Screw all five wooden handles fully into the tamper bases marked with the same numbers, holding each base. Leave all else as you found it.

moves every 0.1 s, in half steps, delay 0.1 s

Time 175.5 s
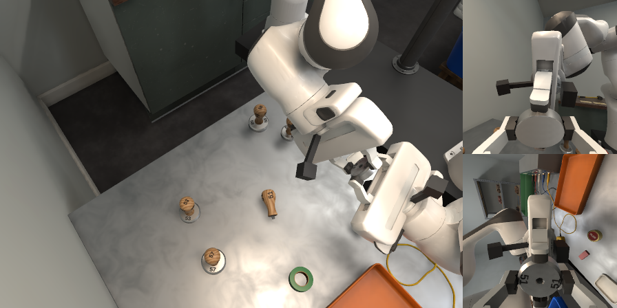C561 R563637312565544438466590528050e539557443 L561635314424456548556495583050e652557324

R500500500500500500520 L500500500500500500490
hold
hold
hold
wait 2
R496500503
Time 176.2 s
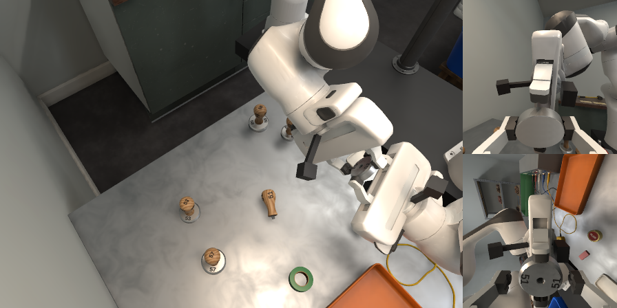C561 R563637312565544438466590528070e539557443 L561636314424456548556495583050e652557324

R474492517499498504500
R448488529501494510500
R439498532504488519500
R442516527506482527500 L498500500504502497500
R449534521506478531500 L498500500533518480500
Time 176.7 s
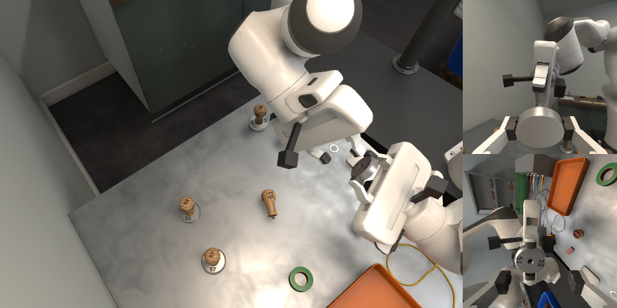C561 R551637319563554445452583527070e541555448 L561636314424457548556493582050e652557324

R451542518506480531500 L500498500562536462500
R458550513506480531500 L500500500573542455500
R464554509506480533490 L500498500573542455500
R467560504506482531500 L500500500573542453500
R471560502504482531500 L500500500573542453500
